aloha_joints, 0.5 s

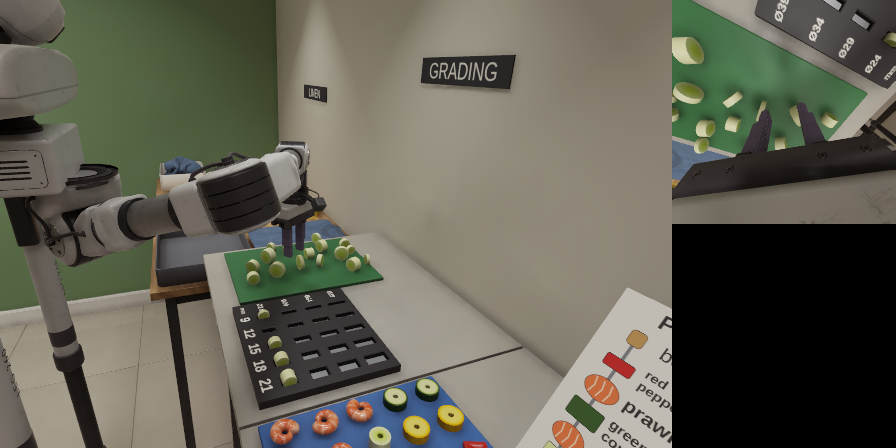R joints 51 108 -85 120 -72 86 120, 642 78 90, 0 0 -100, -78 -62 0, 37. Torso joints 635. Base. Camera 408 -770 492, 35 87 -36, 93 -36 3
[0.897, 1.888, -1.477, 2.094, -1.250, 1.492, 2.098, 0.34, 0.635, 0.000, 0.000, 0.000]

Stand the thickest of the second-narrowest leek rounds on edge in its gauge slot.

[0.586, 1.920, -1.618, 1.814, -1.244, 1.444, 2.628, 0.34, 0.635, 0.000, 0.000, 0.000]
